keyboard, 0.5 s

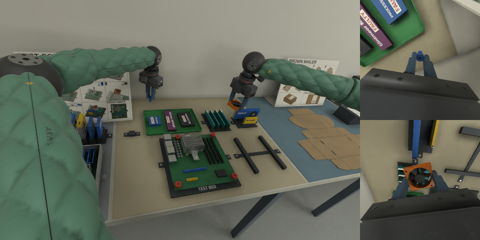R 340 448 705, 0 100 0, 56 0 -83, 59. L -84 505 774, 1 100 0, -88 0 48, 19. Base. Camera 1380, 9 64 77, 99 -14 0

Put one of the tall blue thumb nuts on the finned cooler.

R> x6 L> d50 r68 s80 q27 x5
